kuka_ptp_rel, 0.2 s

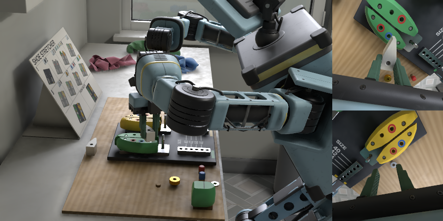R joints 131 33 -88 111 98 -93 13, 462 -114 114, 1 1 -100, 91 -41 0, 38. L joints 134 36 -93 111 -80 91 10, 469 135 114, 0 1 -100, -91 -42 0, 25. Torso joints 324. Base. Camera 379 1466 757, 3 -92 -39, -100 -5 3

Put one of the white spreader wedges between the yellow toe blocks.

R: PTP_REL {A1 -2.14, A2 8.32, A3 0.97, A4 3.17, A5 -1.60, A6 -0.74, A7 -22.42}
L: PTP_REL {A1 1.48, A2 -7.63, A3 0.42, A4 -2.45, A5 2.14, A6 -0.75, A7 20.86}
L: GRIP(1.3)
